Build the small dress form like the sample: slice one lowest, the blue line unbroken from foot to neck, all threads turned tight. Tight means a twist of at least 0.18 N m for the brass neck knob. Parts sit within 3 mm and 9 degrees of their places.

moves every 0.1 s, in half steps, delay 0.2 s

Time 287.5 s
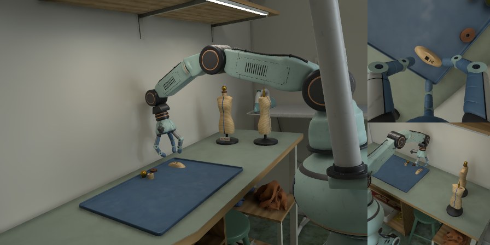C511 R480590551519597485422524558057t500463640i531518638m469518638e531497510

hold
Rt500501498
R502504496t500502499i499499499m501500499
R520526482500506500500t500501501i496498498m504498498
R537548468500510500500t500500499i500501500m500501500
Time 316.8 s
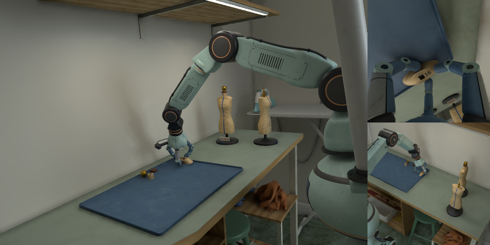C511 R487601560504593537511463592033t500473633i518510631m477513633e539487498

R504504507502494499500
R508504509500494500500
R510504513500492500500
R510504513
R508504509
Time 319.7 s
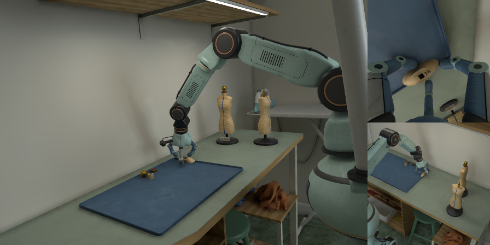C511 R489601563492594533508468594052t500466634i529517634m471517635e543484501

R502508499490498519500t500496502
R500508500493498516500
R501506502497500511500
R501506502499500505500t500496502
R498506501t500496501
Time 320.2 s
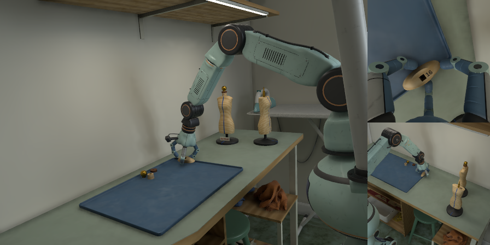C511 R489602562474594524511478597050t500467633i529517634m471517635e548481505

hold
hold
hold
R499504503t500505500i495497498m505497498
Rt500501501i499500499m502499499
Rt500504500i497498498m504498498
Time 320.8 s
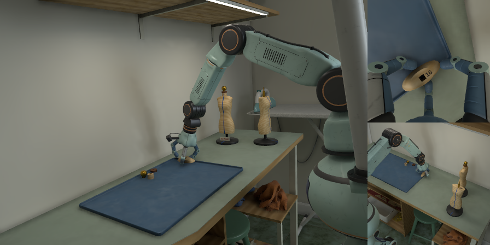C511 R489602562471593523512480597051t500466633i529517634m471517634e549481505

Rt500504499i497498498m504498498
Ri497498498
hold
Rt500504500i496498499m504498499
hold
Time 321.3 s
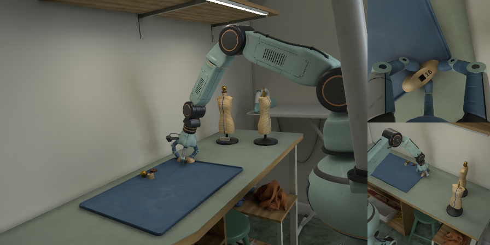C511 R489603563471593523512480597040t500472632i524514632m476514632e549482506

hold
Rm502498499
Rt500502499
Rm501498500
Rt500501500i499499500m501499500
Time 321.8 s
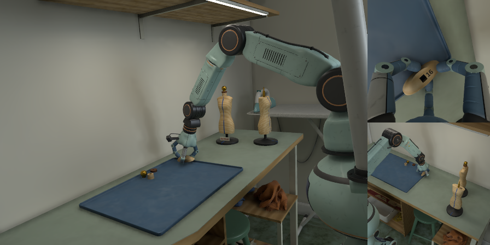C511 R489603563471593523512480597035t500474632i521513631m478513631e549482506

hold
R502498499i500499500m500500499
R502496499t500499500i501501500m499501500
Rt500496500i503502500m497502500
Rt500494500i504503500m495503500
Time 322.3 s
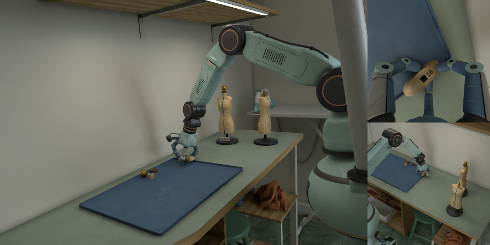C511 R489603563471593523512480597034t500475632i522513631m479512632e549481506

hold
hold
Ri502501500m498501500
Ri502501501m499501501
hold
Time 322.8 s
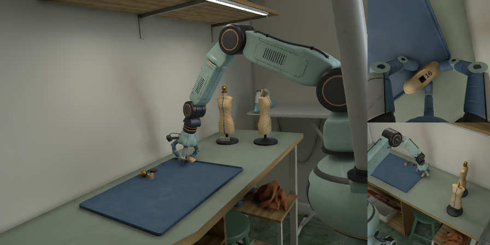C511 R489602563471593523512480597045t500469632i525515631m474515632e549481505

Ri501500501
hold
hold
hold
hold
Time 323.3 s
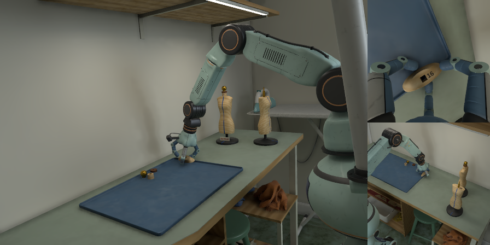C511 R489602563471593523512480597047t500469632i527516632m473516632e549481505

hold
hold
Rt500499501
hold
hold
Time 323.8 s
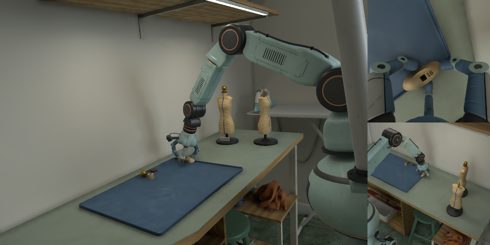C511 R489602563471593523512480597047t500469632i527516632m473516632e549481505

R501498502509494495500
R504496502516488491500
R503498501512490493500
hold
hold
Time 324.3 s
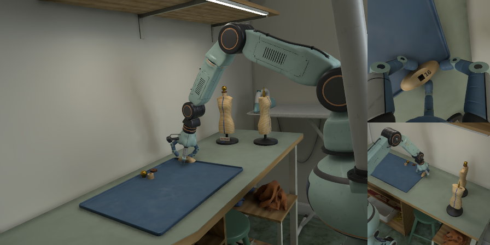C511 R490602563473592528506473596048t500468633i527516632m473516632e548480504

hold
R500500500
Rt500500499
hold
R500502500497504502500
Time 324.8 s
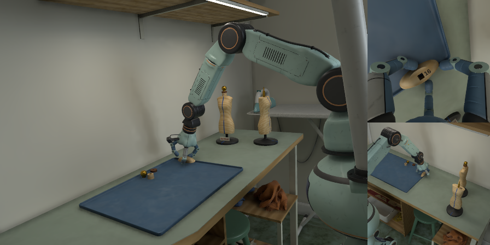C511 R490602563474592529505472596048t500468633i527516632m473516632e548480504

R500502500488512507500t500500501
R502502499488512507500t500500501
R500502500493506504500
hold
hold
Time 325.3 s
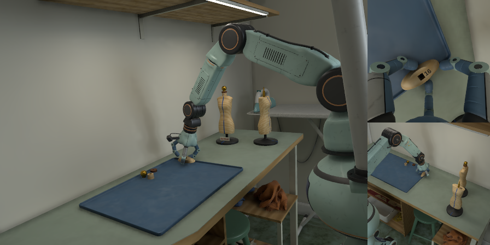C511 R490602563472593524512478597048t500468633i527516632m473516632e549481505

hold
Rt500510500i491495500m508495500
Rt500502500i497498499m502498499
Rt500502500i497498500m503498500
Rt500501499i498499500
Rt500504499i497498499m504498499
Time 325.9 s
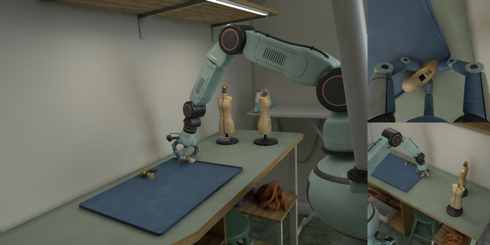C511 R490602563472593524512479597038t500472633i523513632m476514632e549481505

Rt500505498i496498498m504497498
hold
Ri498499499
Rt500502500m502498500
Ri499499500m501500500
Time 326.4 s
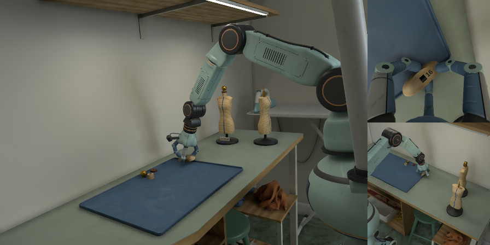C511 R490602563472593524512479597032t500475632i520512631m479512631e549481505

hold
hold
R502498499t500500499i500500499
Rt500497500i502501500m498501500
Rt500495500i504503500m496502500
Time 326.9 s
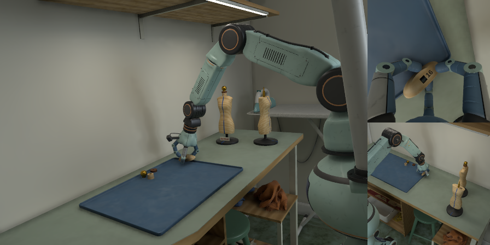C511 R490602563472593524512479597031t500476632i520511631m479512632e549481505

Rt500493502i508505504m492504503
Rt500493503i507504504
Ri506503503
Rm497502501
Rt500498501
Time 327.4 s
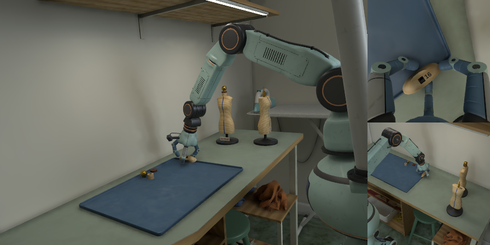C511 R490602563472593524512479597047t500468634i527516634m473516634e549481505

R501498502t500498500
R502496503
R501498502
hold
hold
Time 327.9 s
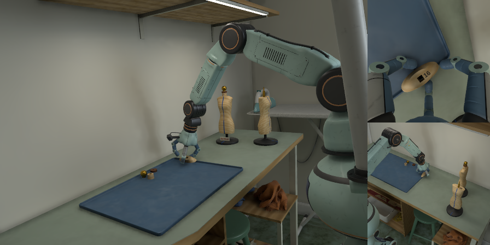C511 R490601563472593524512479597052t500466635i529517634m471517634e549480505

R502502499506500494500
R503502498510500490500t500503498i499499498m502499498
R503500498512500489500t500503499i498499499m503498499
R503500501512500489500t500504499i496498499m504497499
R501500502509500492500i496498499m504498499
Rt500502499
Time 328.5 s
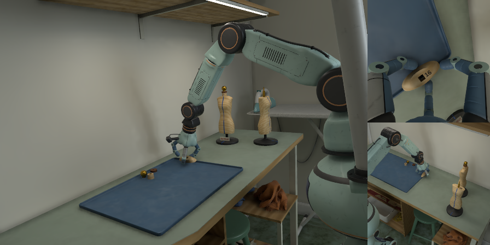C511 R491602563477593529511472595049t500468633i528516633m472516633e548480503

Rt500499500i502501499m498501499
hold
Rt500497501
hold
Rt500503500i495497500m504498500
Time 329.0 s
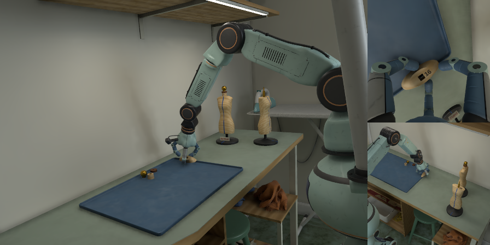C511 R491602563480592533510468594045t500470632i526515632m474515632e547480502

Ri496498500
Rt500501499i497498499m503498499
Rt500503499i496498499m504498499
Rt500503499i496498499m504498499
hold
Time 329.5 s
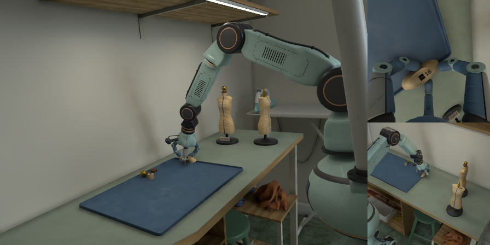C511 R491602563481592533510468594040t500471632i524514632m476514632e547480502

Rt500503499m503498499
Rt500503499i499499500
Ri499499500m502497499
Rt500503499
hold
hold
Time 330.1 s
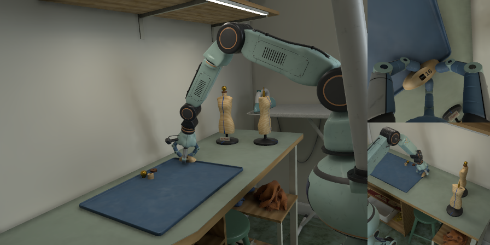C511 R491602563481592533510468594034t500473632i519511631m478514632e547480502

R500498500
R500494500
R498492501
R500492500
R500492500
R500492500
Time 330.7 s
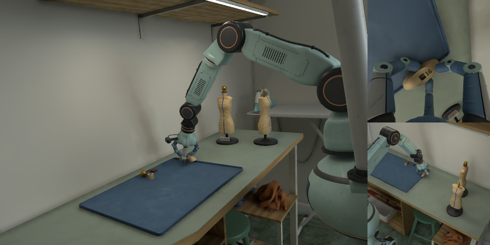C511 R491601563481592533510468594034t500473632i519511631m478514632e547480502

hold
hold
hold
R500486500
R503468501
R516444507498504501500
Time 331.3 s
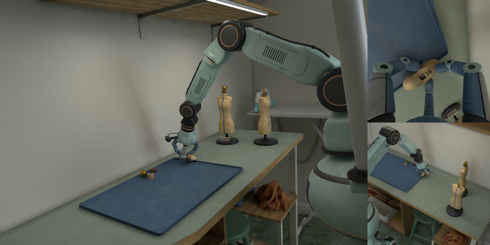C511 R491599563481592533510468594034t500473632i519511631m478514632e547479502

R535430512497510502500
R556428521498520504500t500503499m501496499
R573434527496528505500
R581442530495530507500
R585446532497534506500
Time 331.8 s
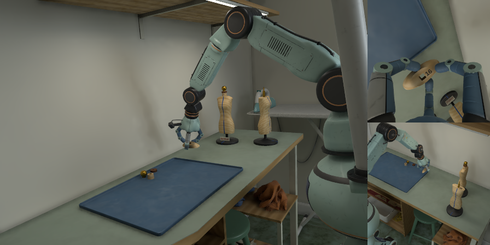C511 R499584566481592534518470593034t500473632i519511631m478514632e555467499

R585452532497536506500
R583454533495536507500
R581458532495536507500
R578460532497536506500
R579460529497536506500
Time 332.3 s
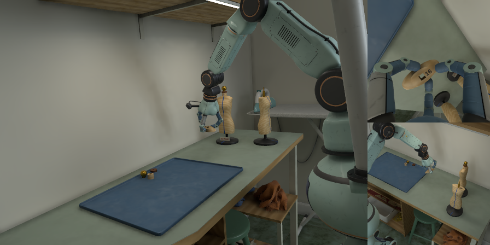C511 R522569575485593535549476584034t500473633i519511631m478513632e568456498

R577460530499536505500
R574460529500536507500
R574460529498536508500
R576458528498536508500
R574460529500534507500
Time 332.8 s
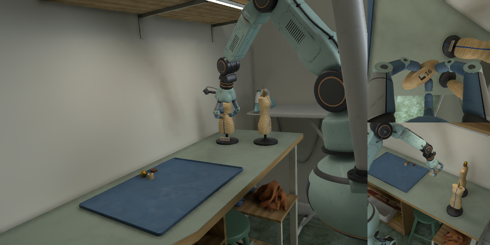C511 R543558583491593537576483563034t500473633i519511631m478513632e578450496

R574458529500534507500
R574456529500536507500
R574454529502536508500
R577450530502536508500
R579448529500536509500
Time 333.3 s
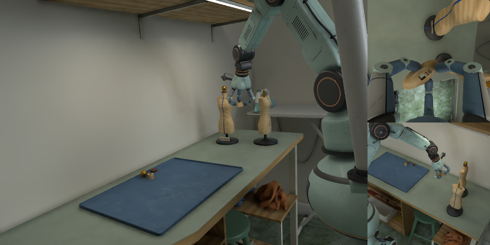C511 R564547591495593538594491534034t500473633i519511631m478513632e587446495

R578446532500536509500
R581444532502534508500
R582448534502532508500
R577466539501530506500
R570488543503524505500
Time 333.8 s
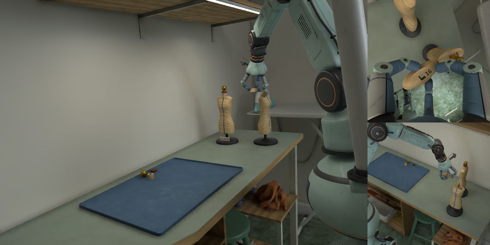C511 R586532600500592540600500500034t500473633i519511631m478513632e594444494

R552500535502516503500
R530502520501510502500
R514502508
hold
hold
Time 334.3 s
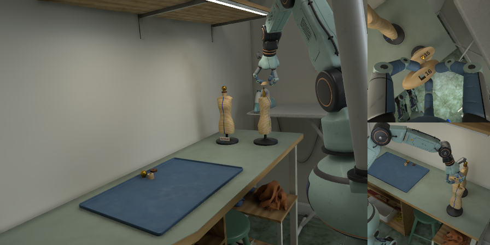C511 R602528609503592540598505481034t500473633i519511631m478513632e599447500

hold
hold
R493504525502498499500
R487508546502496499500
R489512541502496499500
R494510522
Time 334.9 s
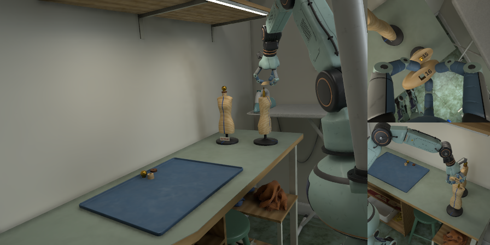C511 R603528611504591541598505481034t500473633i519511631m478513632e599448502

R497510506
R499514503t500504498m501497500
R500522500
R500528500
R500528500
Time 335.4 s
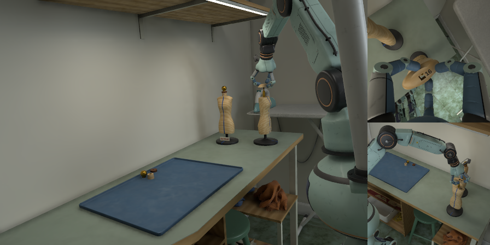C511 R601531617503591542598504483034t500473633i519511631m478513632e599452508

R502528499
R500528500
R500530500
R500528500
R499524498
